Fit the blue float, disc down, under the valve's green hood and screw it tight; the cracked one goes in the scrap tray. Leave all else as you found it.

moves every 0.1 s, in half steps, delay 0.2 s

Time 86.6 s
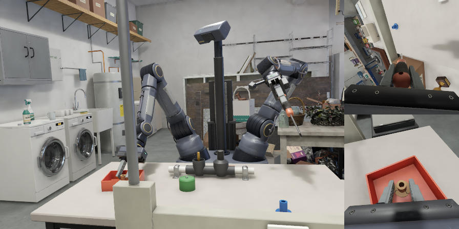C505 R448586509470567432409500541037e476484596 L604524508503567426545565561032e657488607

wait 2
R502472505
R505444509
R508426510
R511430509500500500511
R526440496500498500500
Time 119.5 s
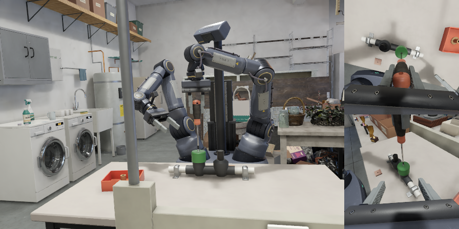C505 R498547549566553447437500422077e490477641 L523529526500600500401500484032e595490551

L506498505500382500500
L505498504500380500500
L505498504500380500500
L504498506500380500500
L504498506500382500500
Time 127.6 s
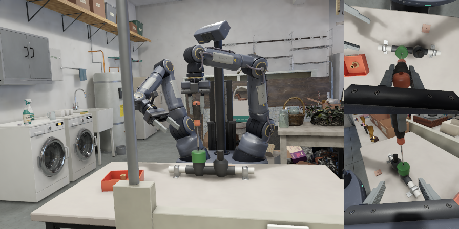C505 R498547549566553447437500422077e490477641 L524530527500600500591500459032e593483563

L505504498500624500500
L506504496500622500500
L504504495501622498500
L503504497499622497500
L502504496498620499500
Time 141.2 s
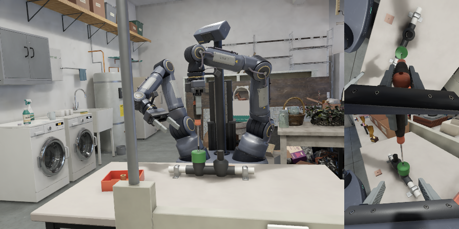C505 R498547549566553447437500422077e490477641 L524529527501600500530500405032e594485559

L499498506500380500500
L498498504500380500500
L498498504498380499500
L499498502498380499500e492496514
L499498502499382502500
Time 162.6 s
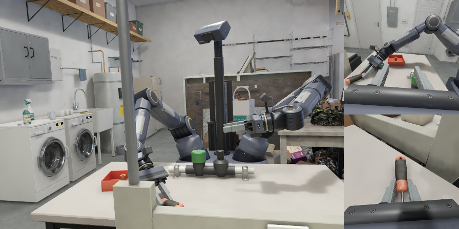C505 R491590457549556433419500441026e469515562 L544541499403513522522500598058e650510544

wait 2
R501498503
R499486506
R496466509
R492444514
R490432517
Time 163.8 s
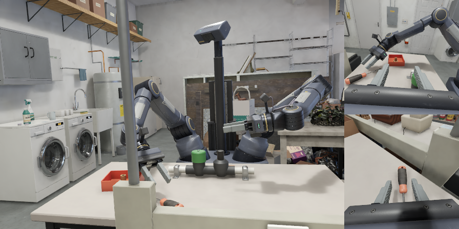C505 R487571462549556433419499441046e472501572 L544541499403513522522500598058e650510544

R494480508
R500494504
hold
hold
hold
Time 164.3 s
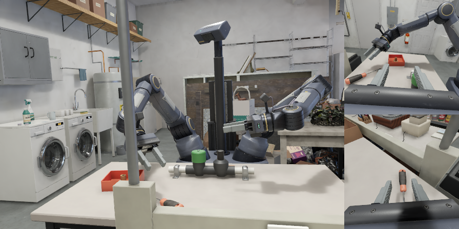C505 R485563465549556433419500441046e472498575 L544541499403513522522500598058e650510544

hold
hold
hold
hold
hold
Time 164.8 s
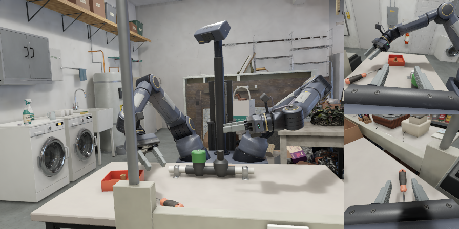C505 R485563465549556433419500441046e472499575 L544541499403513522522500598058e650510544

hold
hold
hold
hold
hold
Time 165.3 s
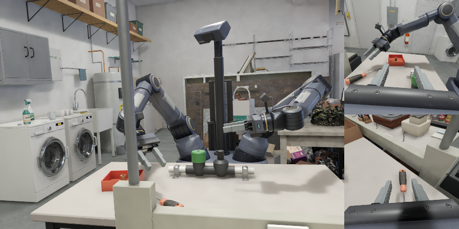C505 R485563465549556433419500441046e472499575 L544541499403513522522500598058e650510544

done
